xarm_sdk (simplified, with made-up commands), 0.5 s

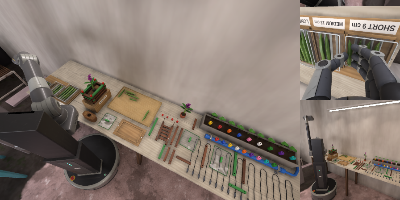R 602 374 61, -14 -25 -96, 48 83 -29, 8, tips 0 -17 177, 30 11 179, 0 14 178, -30 14 178. Base. Camera -421 -517 1139, 57 -11 -81, -10 -99 6
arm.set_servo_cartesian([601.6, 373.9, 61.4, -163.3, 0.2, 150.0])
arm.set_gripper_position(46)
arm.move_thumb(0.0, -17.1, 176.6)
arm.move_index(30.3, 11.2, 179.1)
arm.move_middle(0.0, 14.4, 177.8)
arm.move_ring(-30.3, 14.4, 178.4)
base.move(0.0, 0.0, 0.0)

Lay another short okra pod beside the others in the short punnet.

arm.set_servo_cartesian([601.7, 374.3, 61.8, -163.0, -0.3, 149.3])
arm.set_gripper_position(74)
arm.move_thumb(0.0, -20.1, 176.9)
arm.move_index(30.3, 14.7, 179.4)
arm.move_middle(0.0, 17.7, 178.0)
arm.move_ring(-30.3, 17.9, 178.6)
